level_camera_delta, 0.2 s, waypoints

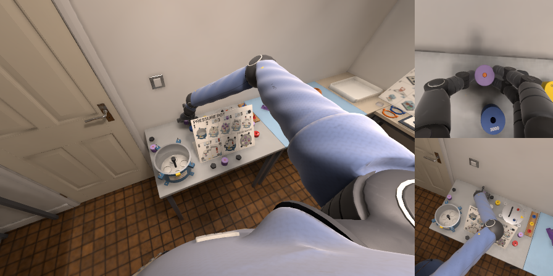R -173 865 896, -23 84 50, 92 1 40, 32, tips 0 -28 176, 15 27 177, -15 27 178. Base. Head -19 50. Camera 906, 0 77 63, 100 0 0

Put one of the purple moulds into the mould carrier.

R499492497500500500485t500518494i500485496m500485496 B500500500 E500500
